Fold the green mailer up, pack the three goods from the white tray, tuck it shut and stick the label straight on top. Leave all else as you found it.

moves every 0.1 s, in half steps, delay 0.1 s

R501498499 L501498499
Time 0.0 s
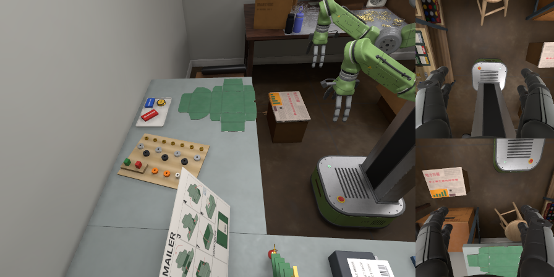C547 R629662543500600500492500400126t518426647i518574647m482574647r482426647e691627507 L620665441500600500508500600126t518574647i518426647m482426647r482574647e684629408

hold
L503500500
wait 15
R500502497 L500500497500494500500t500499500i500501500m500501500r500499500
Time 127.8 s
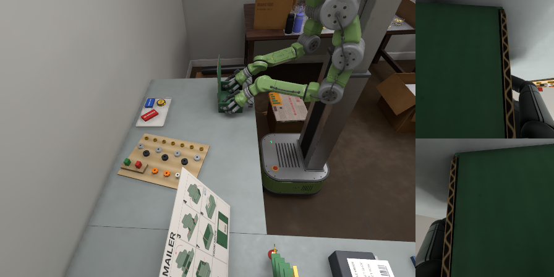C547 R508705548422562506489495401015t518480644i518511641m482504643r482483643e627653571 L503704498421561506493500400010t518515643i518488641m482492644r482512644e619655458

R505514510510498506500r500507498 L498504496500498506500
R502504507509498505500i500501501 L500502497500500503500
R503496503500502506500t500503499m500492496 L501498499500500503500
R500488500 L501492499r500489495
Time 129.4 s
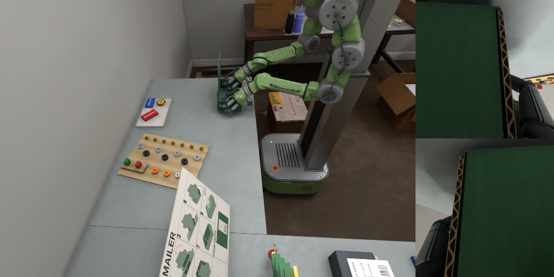C547 R507700549422562507490499401015t518482644i518513642m482504643r482483643e628653572 L502700498421561506493501400012t519514643i518486642m482491645r482512644e619654458

R501500501 Lt500502500i500498500m500512494r500491496
Lt499500500i500501500m500514493r500489495
hold
Lt500499500i500501500
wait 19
Rr500505499
Rt500502499m500489494
hold
hold
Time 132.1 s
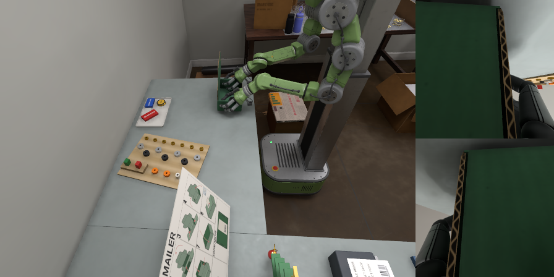C547 R507701549422562507490499401015t518482644i518513642m482504643r482483644e628653572 L502700498421561506493500400012t519515643i518487642m482491645r482512644e619654458

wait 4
B502502505
B504507517
B507514532
B510520546
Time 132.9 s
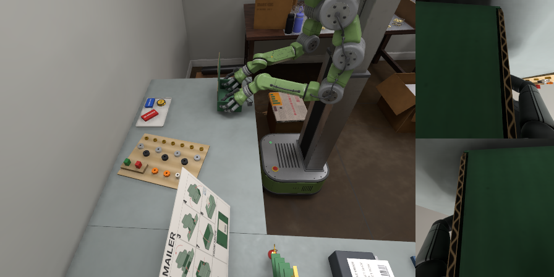C547 R505701543422562504493498400015t518482644i518513642m482504643r482483644e623653569 L502700493421561503496500400012t519515643i518487642m482491645r482512644e620654455

Rt500501499 B513526558
B514530567
B514531571
B514531572
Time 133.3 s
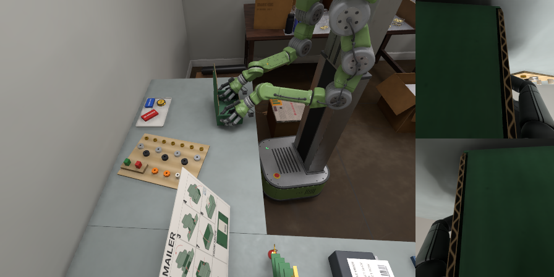C547 R496701509422562490511499401015t518482644i518513642m482504643r482483644e607653555 L501700459421561489514500401012t519515643i518487642m482491645r482512644e626654443

B514531569
B513528563
B511523554
B508518542
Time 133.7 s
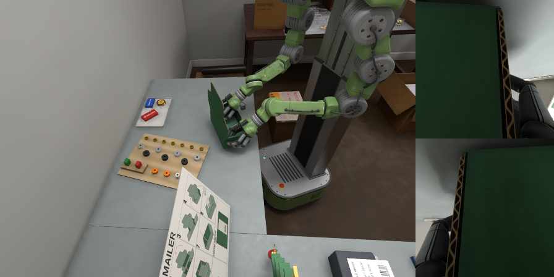C547 R493701470426562475531499405015t518482643i518513642m482504643r482483644e593653538 L509700422425561474534501406012t519515643i518487642m482491645r482512644e633654432

L502498504 B506512527
B503505512
Rr501506498
Rr501506498
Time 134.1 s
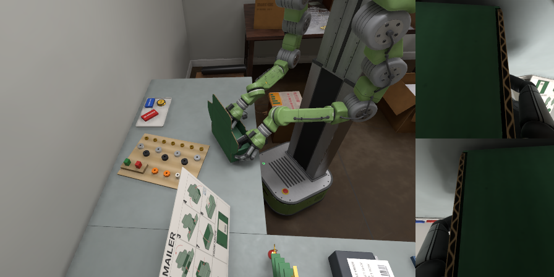C547 R495701456427562470537499407015t518482643i518513642m482504643r482483644e590653534 L514700409427561469540501408012t519515643i518487642m482491644r482512644e636654429

Rr501506498
Rm501489494
Rm501489494
Rm501489494r501505498
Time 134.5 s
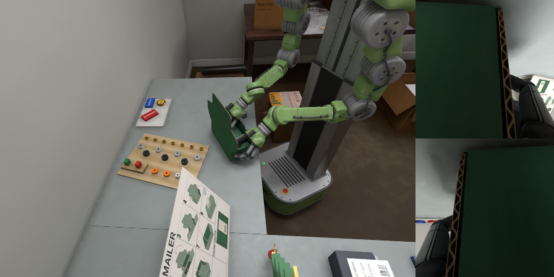C547 R494701458427562470537499407015t518482643i518513642m482504643r482483644e590653534 L513700411427561468540500408012t519515643i518487642m482491644r482512644e636654430

Rm501489494r501505498
Rm501489494
Rm501489494
Rm501489494r501506499
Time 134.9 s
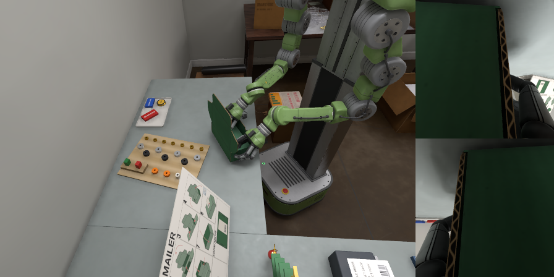C547 R494701457427562470537499407015t518482643i518513642m482504643r482483643e590653534 L513700410427561468540501408012t519515643i518487642m482491644r482512644e636654430

Rm501489494r501506499
Rm501489494
Rm501489494r501506498
Rm501489494r501506498
Rm501489494r501506498
Rm501489494r501505498
R500502500m501489494r501505498 L501502501
R500512500t500501500m501489494r501505498 L501512501
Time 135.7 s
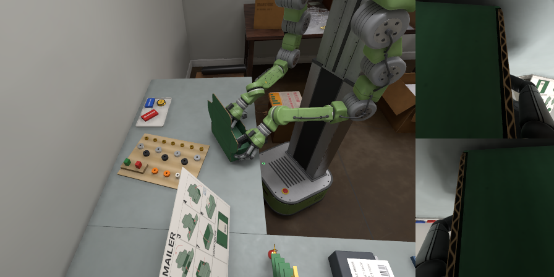C547 R494701457427562470537499407015t518482643i518513642m482504643r482483644e590653534 L513700410427561468540501408012t519515643i518487642m482491644r482512644e636654430

R501520501m501489494r501506498 L500520500
R501518501m501489494r501506498 L500518500
R501512501m501489494r501506498 L501512499
Rm501489494r501506498 L503506500
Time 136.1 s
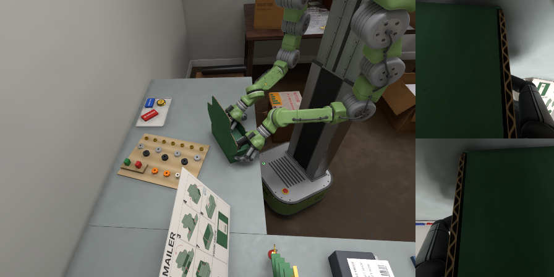C547 R494704457427562470537499407015t518482644i518513642m482504643r482483644e590654533 L513704410427561468540501408012t519515643i518487642m482491644r482512644e635655430

Rm501489494r501506498
Rm501489494r501506498
Rm501489494r501506498
Rm500494497r501504499 Lt500501500i500499500m500512494r500490496
Rt500501500m500499500r500501500 Lt500505501i500495502m500502498r500499499
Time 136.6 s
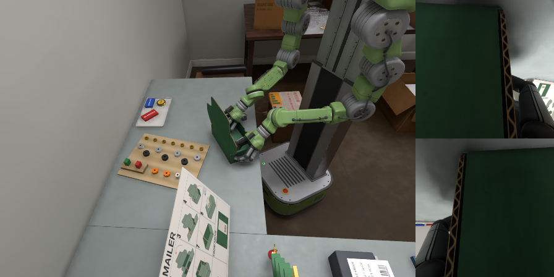C547 R494704457428563470537499407015t518481644i518513642m482504643r482483644e590654533 L513704410428561469540501408012t519515643i518487642m482491644r482512644e635655430

R501500501t500499500i500501500m500501500r500499500 L503502500t500510503i500489504m500488502r500510502
Rt500498500i500502500m500501500r500498500 Lt500512503i500486504m500481502r500516502
Rt500497500i500503500m500502499r500498500 Lm500480503r500516503
Rt500497500i500504500m500502500r500497500 L503502500i500494501m500488501r500510501
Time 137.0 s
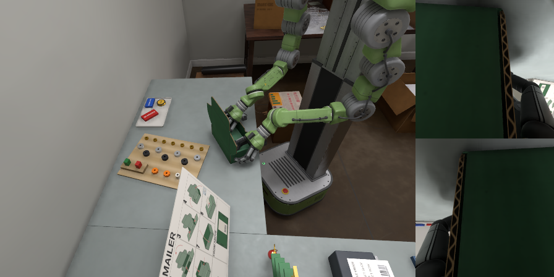C547 R494704457428563470537499407019t518480644i518514642m482506643r482481644e590654533 L513704410428561468540501409036t519527646i518474646m482476646r482525646e635655430

R503486503503500497500t500491501i500510502m500513501r500491501 L506488500501500496500r500504501
R508452509509500481500t500485502i500517503m500526503r500484502 L511452502507502480500
R509420514515498468500t500484502i500519503m500528503r500483502 L516420506513502464500
R511410515520498456500i500515502m500522502 L517410507518502452500m500501500r500499500
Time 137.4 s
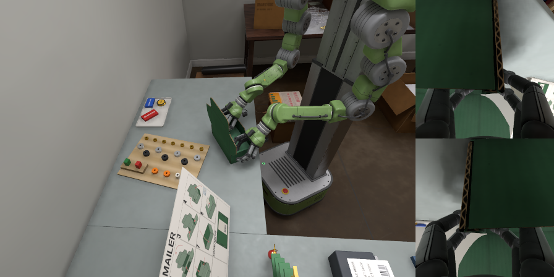C547 R496696459436573474537500407047t518466646i518529645m482526646r482468646e589652531 L516695411437573472540500408040t519528646i518472646m482471647r482529647e632654430

R508414524521502449500t500496501i500509502r500494501 L524412500522502448500
R503424542518514449500i500505501 L540420482521502452500
R493440568513530461500 L560428462515502465500
R482456599506546481500 L583440443506500487500
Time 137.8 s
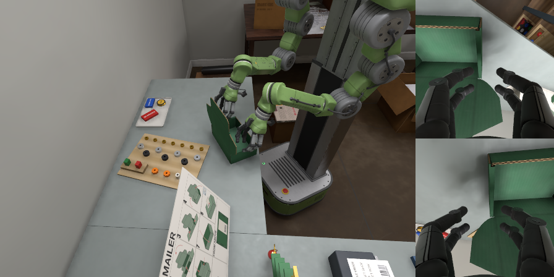C547 R496681469462592489528500404060t518462647i518538647m482538646r482462647e579647520 L525679407463592485538500407040t519528646i518472646m482472647r482528647e619649430

R470466618501554501500t500499500m500501500 L586456442499500501500
R452468620501556514500 L553476467
R435470616503554518500 L518492489
R420472608506546524500
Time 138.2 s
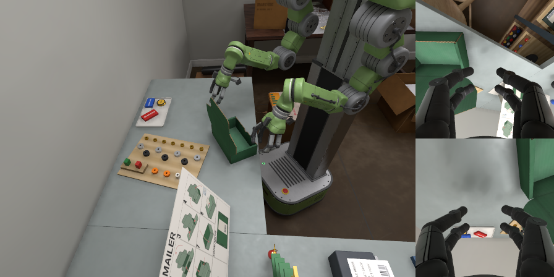C547 R487674494456590505489500401061t518461647i518538647m482538646r482462647e579647520 L536673400462591485538500407040t519528646i518472646m482472647r482528647e626647432

R414476603510538531500
R413480602515530537500 L499500499500498500500
R415482601518522543500
R417482603521518545500 L504498501
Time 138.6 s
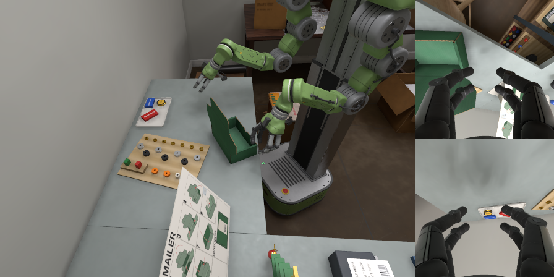C547 R467670516438575523467502406061t518461647i518538647m482538646r482462647e576650519 L535673399463591484539500408040t519528646i518472646m482472647r482528647e626647432

R414484603521518545500
R413486602521518545500
R411486600521516545500
R411486600523516547500
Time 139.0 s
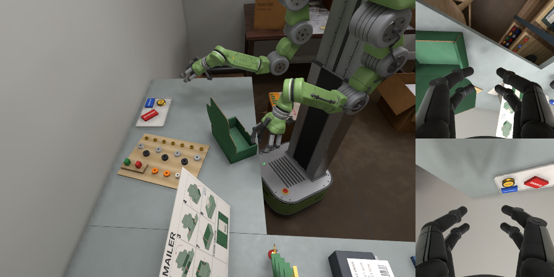C547 R448666538423548541455504411061t518461647i518538647m482538646r482462647e571653519 L536673400462591484539500408040t519528646i518472646m482472647r482528647e626647432

R412486599523516547500
R413488602521516545500
R427490585518512537500
R461492543510506522500
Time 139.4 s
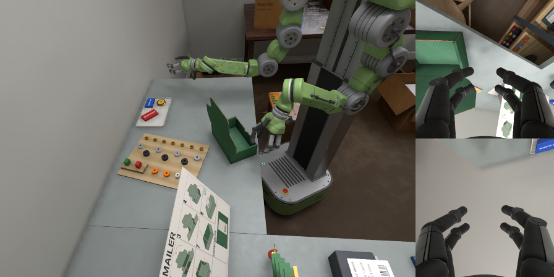C547 R429663559418516555444501417061t518461647i518538647m482538646r482462647e558654521 L536673400462591484539500408040t519528646i518472646m482472647r482528647e626647432

R491496510
R503496500
hold
hold
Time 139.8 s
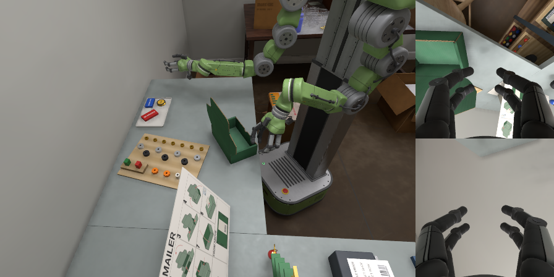C547 R428662560418512556444500417061t518461647i518538647m482538646r482462647e556654521 L536673400462591484539500408040t519528646i518472646m482472647r482528647e626647432

hold
R501498499 L503500500
hold
hold
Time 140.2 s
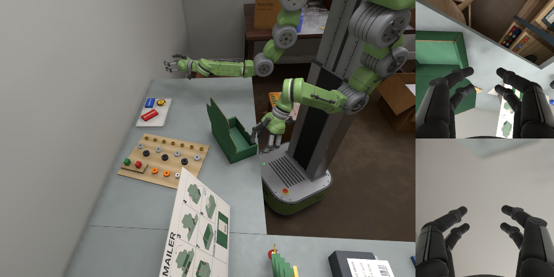C547 R428662560418512556444500417061t518461647i518538647m482538646r482462647e556654521 L536673400463591484539500408040t519528646i518472646m482472647r482528647e626647432

hold
R503496500503500500500
R500494500507498498500
R494488500512496495500
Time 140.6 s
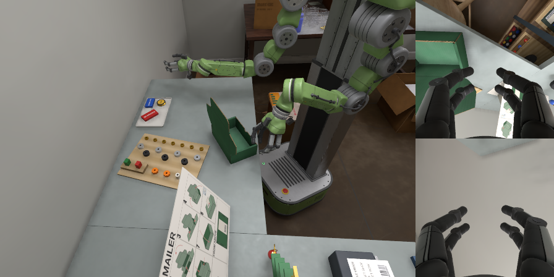C547 R428662560418511556444502417061t518461647i518538647m482538646r482462647e556654521 L536673400462591484539500408040t519528646i518472646m482472647r482528647e626647432

R492482501519494493500
R489474498529490491500
R484468497538488491500
R481462497546488487500
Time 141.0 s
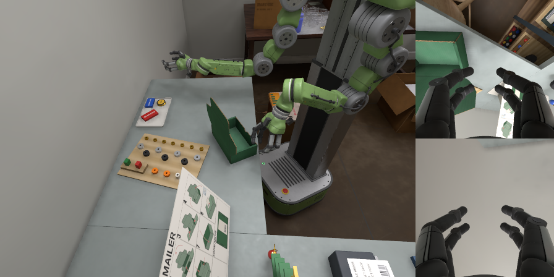C547 R425657560415506552450523416061t518461647i518538647m482538646r482462647e555654522 L536673400462591484539500408040t519528646i518472646m482472647r482528647e626647432

R480458496553488486500
R478456494561486482500
R477452490570486482500
R477450487577486483500
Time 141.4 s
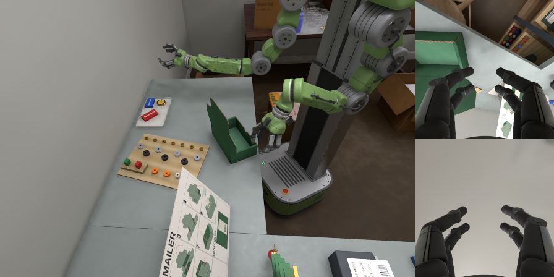C547 R419647558410495544464564432061t518461647i518538647m482538646r482462647e552652523 L536673400462591484539500408040t519528646i518472646m482472647r482528647e626647432

R475450486584486481500
R475450483592488480500e484496509
R478454480598490480500e484498509 Le500496500
R479456479604490482500
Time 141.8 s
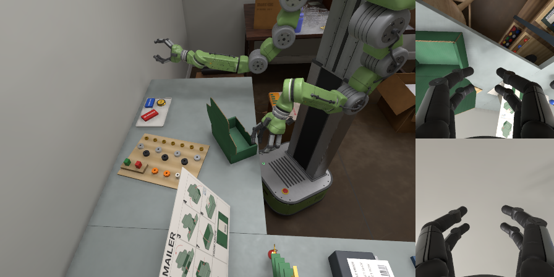C547 R413637554405484528480597487061t518461647i518538647m482538646r482462647e549651525 L536674400463591484539500408040t519528646i518472646m482472647r482528647e626648432

R479458476611490483500
R482468476615492485500e482492514
R484474475618494487500e482488514
R487478475623492491500e481488515
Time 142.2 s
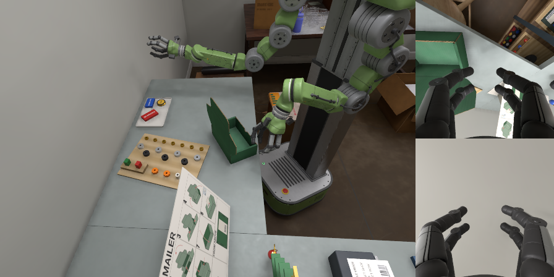C547 R408630548402481506489575565061t518461647i518538647m482538646r482462647e545649528 L536673400463591484539500408040t519528646i518472646m482472647r482528647e627647433

R489488477626492494500e480488517
R493496481627492495500
R496506483627490498500
R498514490628486501500
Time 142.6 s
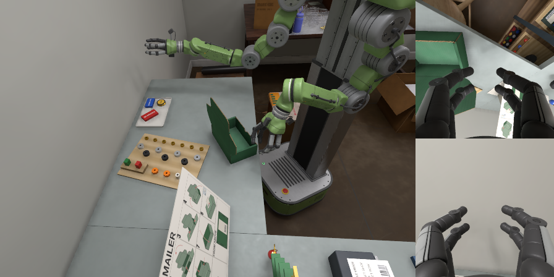C547 R406630543402489485486492599061t518461647i518538647m482538646r482462647e541647531 L536673400462591484539500408040t519528646i518472646m482472647r482528647e627647433

R503520497628484501500
R509526502623480503500
R512532508622476504500
R515536513619474504500e484480521
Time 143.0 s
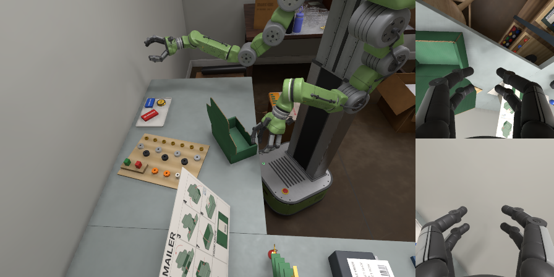C547 R407637543405509469476416549062t518461647i518538647m482538646r482462647e537645536 L536673400462591484539500408040t519528646i518472646m482472647r482528647e627647433

R518538522614470505500e486480522 Le496506499
R524540527606466504500e486484522
R527540532602464502500e486488522
R529536537597462503500e487484521
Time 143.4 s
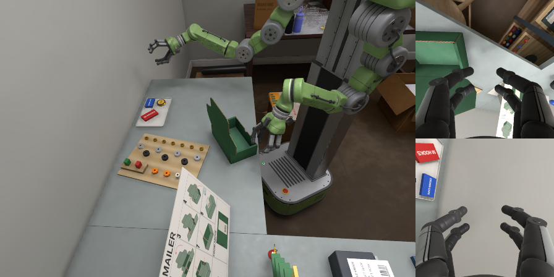C547 R412646549413534465478408467062t518461647i518538647m482538646r482462647e535642540 L536673400462591484539500408040t519528646i518472646m482472647r482528647e626648432

R532536539591460500500e488484519
R534532541581460499500e488486519
R535530542572460497500e490488518
R534528541566462495500e491488516
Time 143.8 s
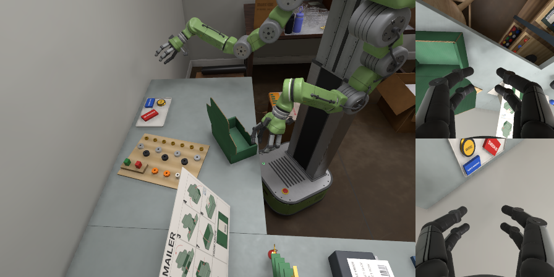C547 R419655558423555467497446416062t518461647i518538647m482538646r482462647e533639544 L536673400462591484539500408040t519528646i518472646m482472647r482528647e626647432

R534522541561464495500e491488516
R533518538551466494500e494490513
R532516534542470495500e494490513
R527512530537472495500e495490512
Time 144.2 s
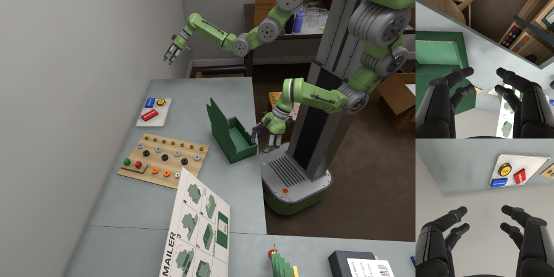C547 R426660567433569474519482404062t518461647i518538647m482538646r482462647e532637546 L536673400463591484539500408040t519528646i518472646m482472647r482528647e626647432

R523508526529476494500
R520506520522482496500
R515504513517488496500
R510502506510492498500
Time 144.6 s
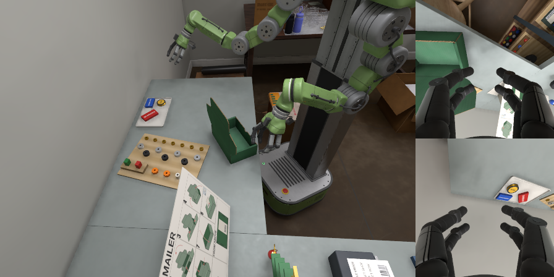C547 R430663572439576478533499406062t518461647i518538647m482538646r482462647e532636548 L536673400462591484539500408040t519528646i518472646m482472647r482528647e626647432

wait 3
R503498500
hold
R504496498
R504496498
hold
